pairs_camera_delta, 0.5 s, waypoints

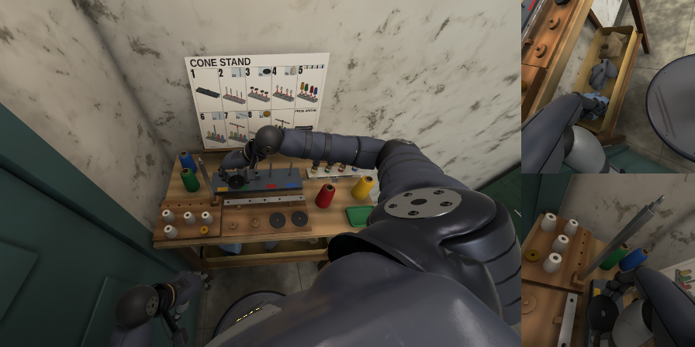R -82 23 656, 1 61 79, -96 -22 18, 49, tips 15 14 124, 24 78 125, 6 77 125, -10 42 57, -22 41 51. L -199 375 573, -14 78 61, -58 43 -69, 96, tips 15 12 123, 21 -106 124, 4 -106 125, -13 -107 122, -28 -104 102. Base. Head -33 52. Camera 661, 0 -61 -79

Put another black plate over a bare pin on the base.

R: position x=-64 y=-67 z=+36 rotation rx=-0.3 ry=-11.6 rz=-15.0 grip=-15 thumb thumb_x=+1 thumb_y=+14 thumb_z=-2 index index_x=-1 index_y=-7 index_z=-1 middle middle_x=+0 middle_y=-8 middle_z=-2 ring ring_x=+0 ring_y=+0 ring_z=+0 little little_x=+0 little_y=+0 little_z=-1 | L: position x=+0 y=+0 z=+0 | base forward=+0 left=+0 turn_left=+0.0 | head pan=+0.2 tilt=+0.0
